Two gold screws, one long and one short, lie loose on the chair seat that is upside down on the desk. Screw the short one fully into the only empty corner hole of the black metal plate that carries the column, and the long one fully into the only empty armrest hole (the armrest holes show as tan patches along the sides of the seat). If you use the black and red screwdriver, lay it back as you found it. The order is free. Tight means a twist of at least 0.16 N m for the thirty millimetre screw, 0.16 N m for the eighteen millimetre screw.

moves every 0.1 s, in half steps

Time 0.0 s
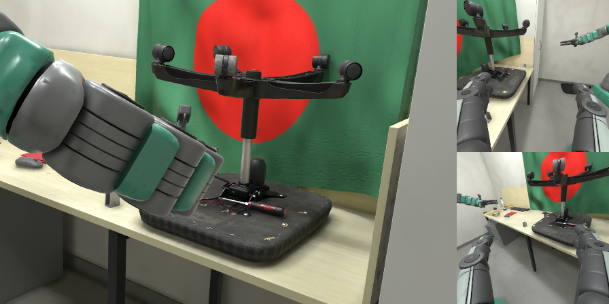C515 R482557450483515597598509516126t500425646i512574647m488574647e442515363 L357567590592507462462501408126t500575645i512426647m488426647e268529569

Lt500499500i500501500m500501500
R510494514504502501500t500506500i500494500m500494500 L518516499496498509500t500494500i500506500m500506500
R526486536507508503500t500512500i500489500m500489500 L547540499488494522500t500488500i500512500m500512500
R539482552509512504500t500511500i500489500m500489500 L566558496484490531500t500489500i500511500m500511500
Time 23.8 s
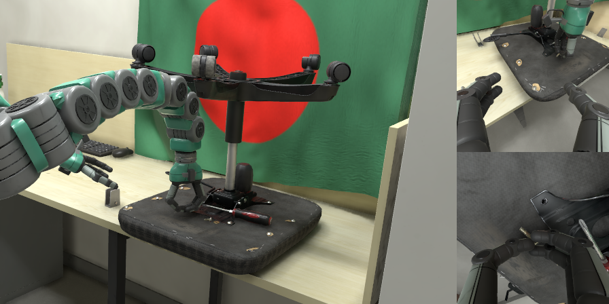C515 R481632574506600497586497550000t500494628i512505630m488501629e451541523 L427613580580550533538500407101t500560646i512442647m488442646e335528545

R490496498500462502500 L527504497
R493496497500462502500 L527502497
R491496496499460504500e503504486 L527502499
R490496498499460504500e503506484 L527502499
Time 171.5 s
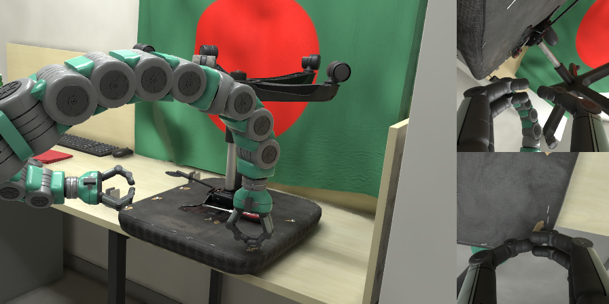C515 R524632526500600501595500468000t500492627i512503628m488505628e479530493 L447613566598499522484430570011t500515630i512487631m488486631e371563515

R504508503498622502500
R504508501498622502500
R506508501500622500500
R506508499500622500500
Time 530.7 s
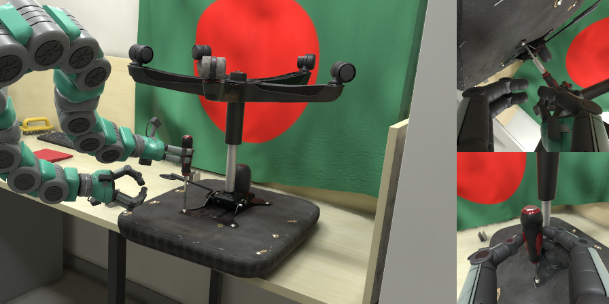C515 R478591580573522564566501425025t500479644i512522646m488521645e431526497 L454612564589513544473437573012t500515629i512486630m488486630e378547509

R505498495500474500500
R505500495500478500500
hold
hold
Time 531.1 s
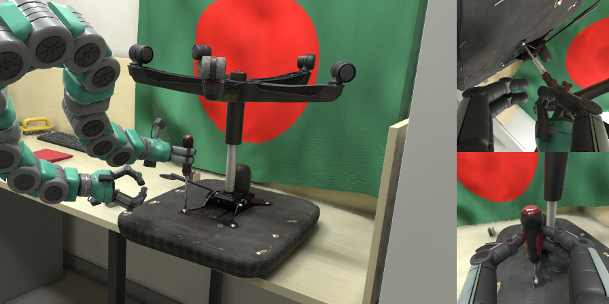C515 R478591579565522573574501433025t500479644i512522646m488521646e437525490 L454612564589513544473437573012t500515629i512486630m488486630e377547509

hold
hold
R498500498
R496500497
hold
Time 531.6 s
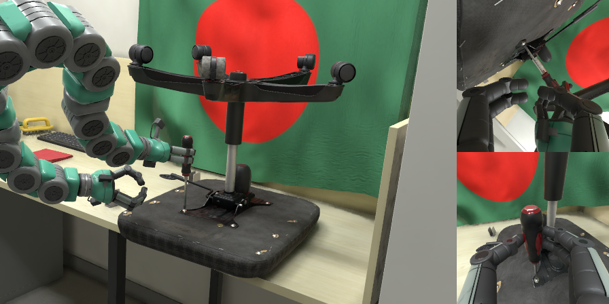C515 R478591579565522573574501433025t500479644i512522646m488521646e437525490 L454612564589513544473437573012t500515629i512486630m488486630e378547509

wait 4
R502500500
hold
hold
R498502500
hold
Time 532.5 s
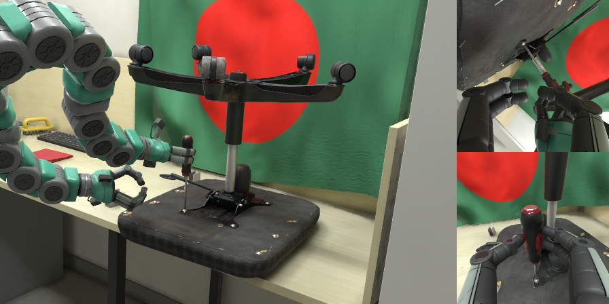C515 R478591579565522573574501433025t500479644i512522646m488521646e437525490 L454612564589513544473437573012t500515629i512486630m488486630e378547509

R500502500
R500504500
R500504500
R500504500
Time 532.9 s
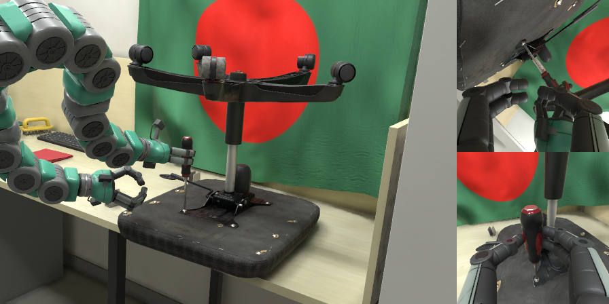C515 R478592579565522573574501433025t500479644i512522646m488521646e437526490 L454612564589513544473437573012t500515629i512486630m488486630e378547509

hold
hold
R500502502500510500500
R497502504500522500500
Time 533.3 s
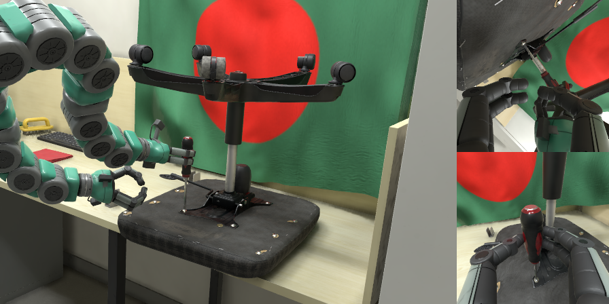C515 R478592579568522570571501430025t500479644i512522646m488521645e437526491 L454612564589513544473437573012t500515629i512486630m488486630e378547509

R495502505500528500500
R495502503500524500500t500527488m500478491
hold
R500500500500500500500
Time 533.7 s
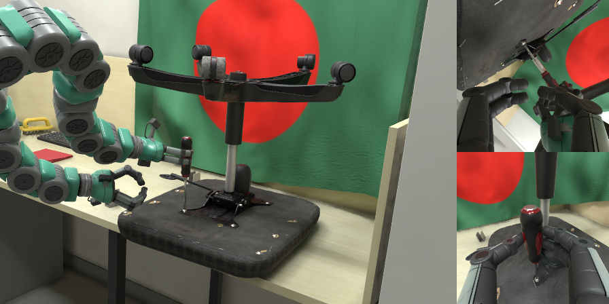C515 R477592579576522561562501422025t500479644i512521646m488521645e430527498 L454612563589513544473437573012t500515629i512486630m488486630e378547509

R502496498500494500500
R504490499500492500500
R507488497500476500500
R509492496500458500500
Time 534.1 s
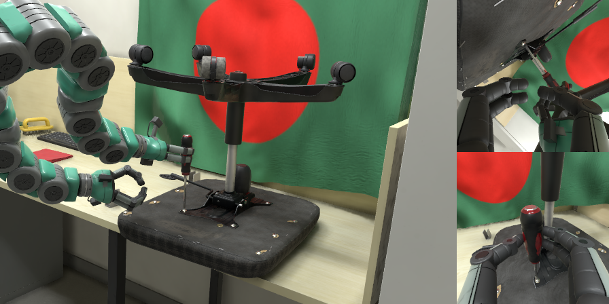C515 R478590579568522570572501430026t500479644i512521646m488521645e434525494 L454612564589513544473437573012t500515629i512486630m488486630e377547509

R510496492500448500500e576490423
R508500491500446500500e575492427
R508500491500446502500e576496433
R509500494500448502500e575502439
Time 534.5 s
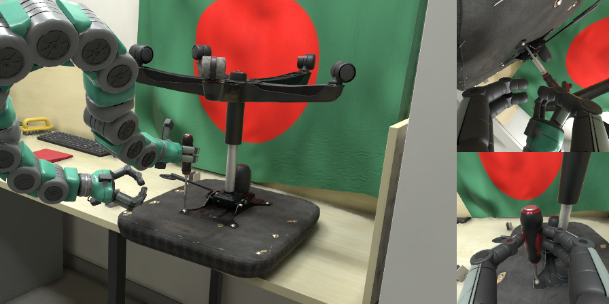C515 R479590579542522588590501456026t500479644i512521646m488521645e448524480 L454612564589513544473437573012t500515629i512486630m488486630e377547509

R509500494500450500500e573508449
R511500494500452500500e566508464
R515498495500454500500e558504485
R513498496500450500500e554502506
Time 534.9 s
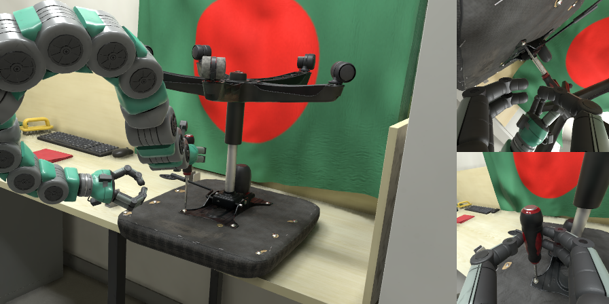C515 R481590578507522597600501492026t500479644i512521646m488521645e461525473 L454612564589513544473437573012t500515629i512486630m488486630e378547509

R513498498500446498500
R509506498500444500500
R506504499500444502500
R508504502500446502500
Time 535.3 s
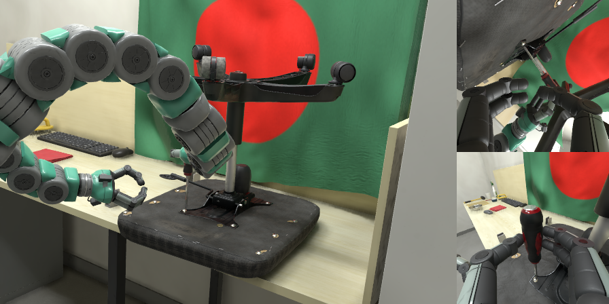C515 R482590578469523592595501531025t500479644i512521646m488521645e473528479 L454612564589513544472437573012t500515629i512486630m488486630e378547509

R507500503502448500500
R507502503502454500500
R507502503502458502500
R507500503502464500500
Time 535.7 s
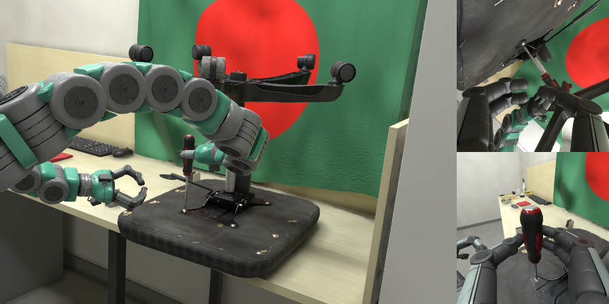C515 R482591578441523577580502560025t500479644i512521646m488521645e485538485 L454612564589513544473437573012t500515629i512486630m488486630e378547509

R506504501502480500500
hold
hold
hold
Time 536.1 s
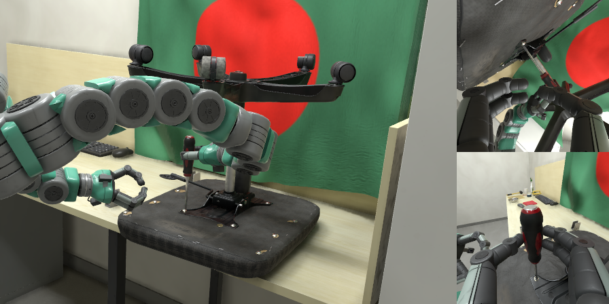C515 R483591578437523574576501565025t500479644i512521646m488521645e490544486 L454612564589513544473437573012t500515629i512486630m488486630e378547509

hold
R499500504502494500500
R497498507500490500500
R497500506500490500500
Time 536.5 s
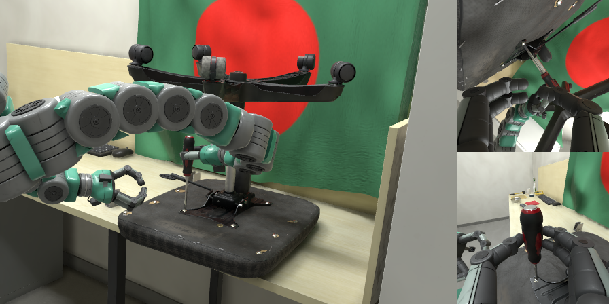C515 R482591579434523571573501568025t500479644i512521646m488521645e491546487 L454612564589513544473437573012t500515629i512486630m488486630e378547509

R500498502500494500500
hold
R500500500500498502500
hold
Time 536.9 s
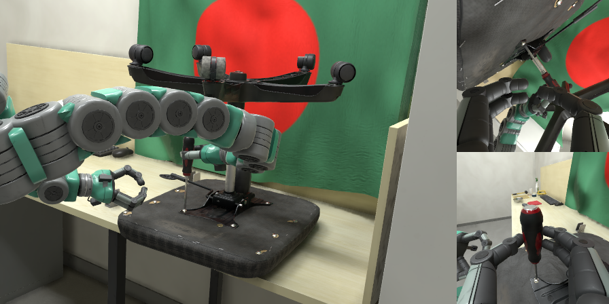C515 R482591579432523570572501570025t500479644i512521646m488521645e492548488 L454612564589513544473437573012t500515629i512486630m488486630e378547509

hold
hold
R500500500500498500500
R500502498
R502502498500498500500
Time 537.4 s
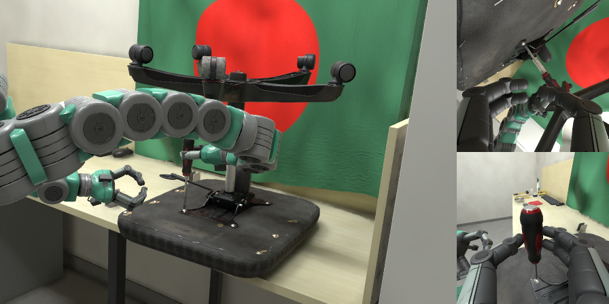C515 R482591579431523569571502571025t500479644i512521646m488521645e493548488 L454612564589513544473437573012t500515629i512486630m488486630e378547509

hold
R500500500
R500500500
R500502500
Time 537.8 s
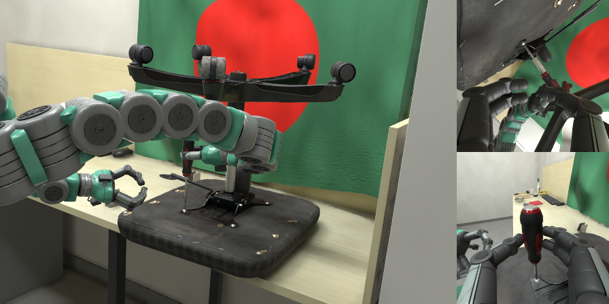C515 R482591579431523568570502571025t500479644i512521646m488521645e493549488 L454612564589513544473437573012t500515629i512486630m488486630e378547509

hold
R500504500
hold
R500504500
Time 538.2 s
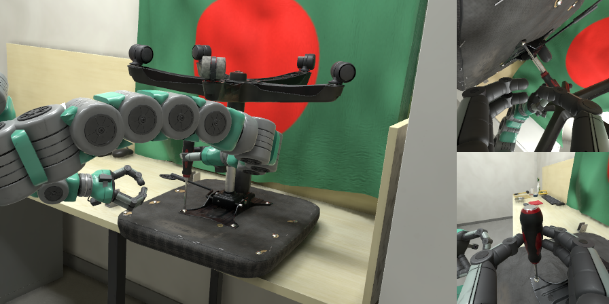C515 R482592579431522568570501571025t500479644i512521646m488521645e493549488 L454612564589513544473437573012t500515629i512486630m488486630e378547509

hold
hold
R498504500500510500500
R496504497500522500500
R494504497500532500500
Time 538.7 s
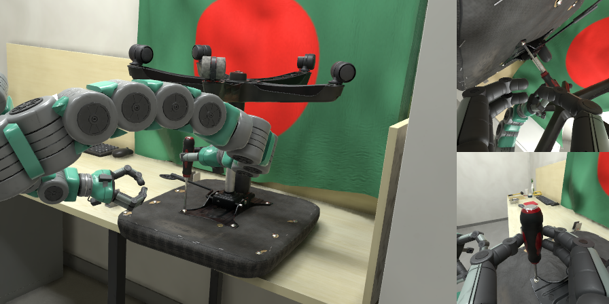C515 R482592579438522575577501564025t500479644i512521646m488521645e490545487 L454612564589513544473437573012t500515629i512486630m488486630e378547509

R495504495500536500500
R491504496498540500500
R491502496498544498500e440442474
R491502496498548498500e439450468
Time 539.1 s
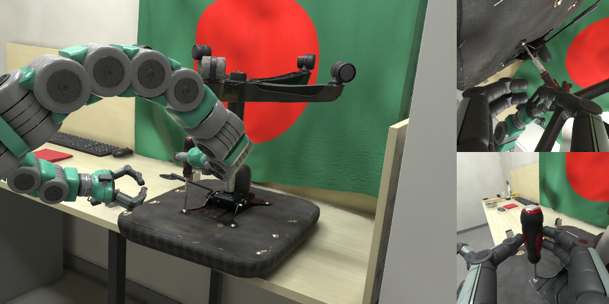C515 R482592579459522588591501542025t500479644i512521646m488521645e479534483 L454612564589512544473437573012t500515629i512486630m488486630e377547509

R488502498498550500500
R488502498498554500500
R488502500500554500500
R485500501498552500500e450494466 L500500500
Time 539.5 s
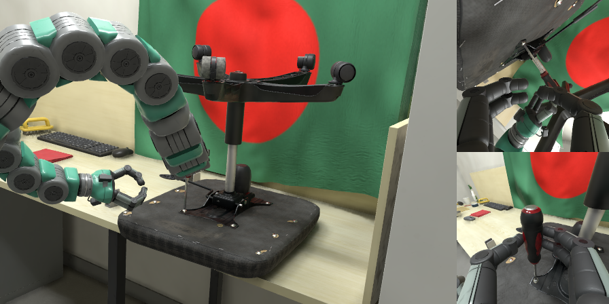C515 R481592578498521598600501502025t500479644i512521646m488521645e468528474 L454612564589513544473437573012t500515629i512486630m488486630e378547509

R489502502498550500500e454504475
R489500502498548500500e456508487
R487502502498544500500e453504509
R489502502498544500500e439490539
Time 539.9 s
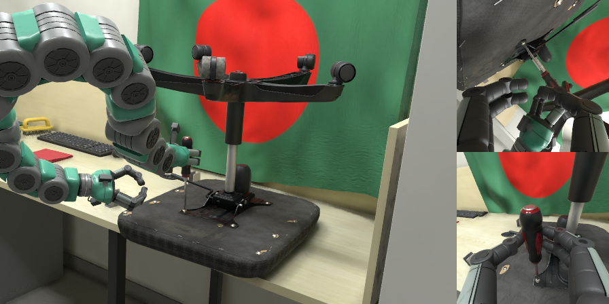C515 R478592578529522593595502470025t500479644i512521646m488521645e459529471 L454612564589513544473437573012t500515629i512486630m488486630e378547509

R493502503498548500500e422480568
R497504506500550500500e410480585
R497504506500550500500
R499502504500548500500
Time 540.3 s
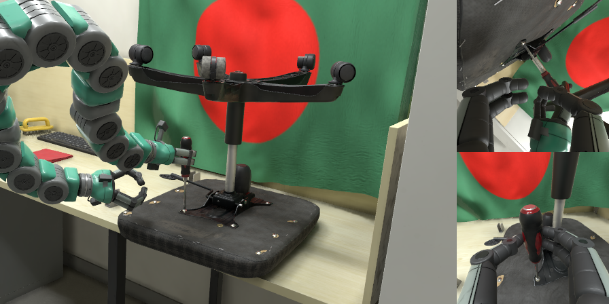C515 R478592579558523578580501440025t500479644i512521646m488521645e442525486 L454612564589513544473437573012t500515629i512486630m488486630e378547509

R499502506500544500500
R499502506500540498500
R499502506500536498500
R499502504500530500500
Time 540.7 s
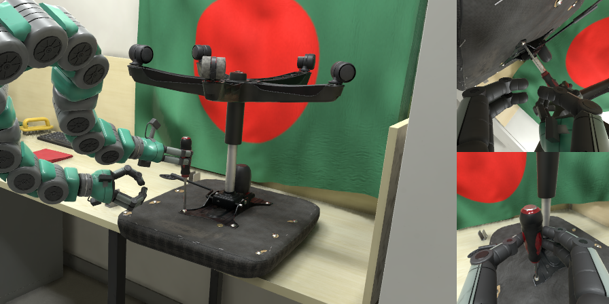C515 R477592579576523561562501422025t500479644i512521646m488521645e430525498 L454612564589513544473437573012t500515629i512486630m488486630e378547509

R502504502500518500500
hold
R506502501
hold
hold
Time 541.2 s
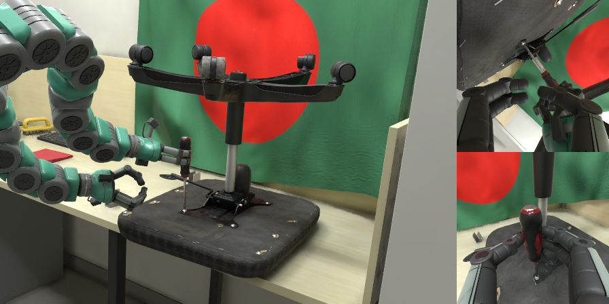C515 R476592579579523557559501419025t500479644i512521646m488521645e427526501 L454612564589513544473437573012t500515629i512486630m488486630e378547509

R508500502500498500500
R508500502500494500500
hold
R506500501
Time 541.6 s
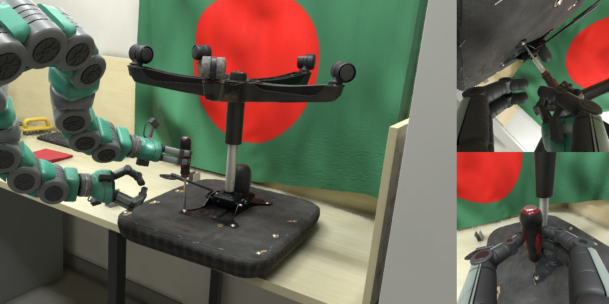C515 R477592579577524559561501421025t500479644i512521646m488521645e428525500 L454612564589513544473437573012t500515629i512486630m488486630e378547509

R506500501502500498500
hold
hold
R508498502
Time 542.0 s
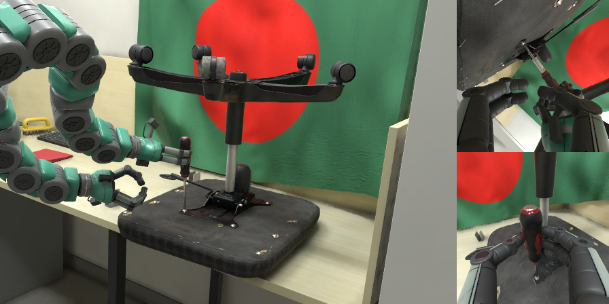C515 R476592579577523559561501421025t500479644i512521646m488521645e428525500 L454612564589513544473437573012t500515629i512486630m488486630e378547509

R508496502500498500500
R508492502
R508490502
R506490501502500498500
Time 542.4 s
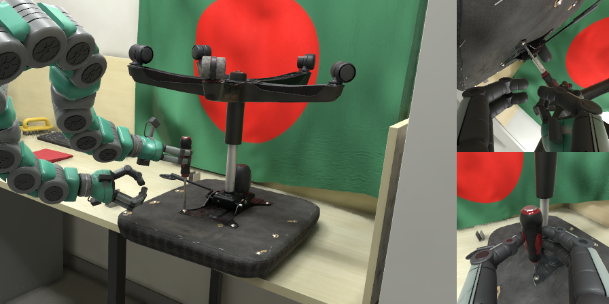C515 R477591579576524560562501421025t500479644i512521646m488521645e428525499 L454612564589513544473437573012t500515629i512486630m488486630e378547509

hold
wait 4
R502498500
hold
hold
